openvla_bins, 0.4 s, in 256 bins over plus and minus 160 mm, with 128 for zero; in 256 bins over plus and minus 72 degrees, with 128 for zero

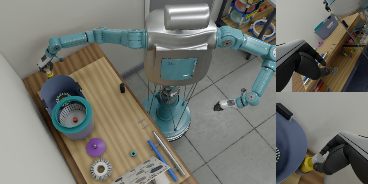R -580 -137 1798, -2 48 88, -90 38 -22, 13, tips 14 27 124, 15 64 125, 6 45 63. L 479 107 1701, -32 45 83, 94 7 32, 2, tips 15 -34 124, 16 -59 125, 6 -44 74. Base. Camera 1775, -2 -46 -89

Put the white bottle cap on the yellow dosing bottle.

128 135 142 128 128 128 0 129 129 128 128 128 128 128 128 128 128 128 128 128 128 128 6 128 128 128 128 128 128 128 128 128 128 128 128
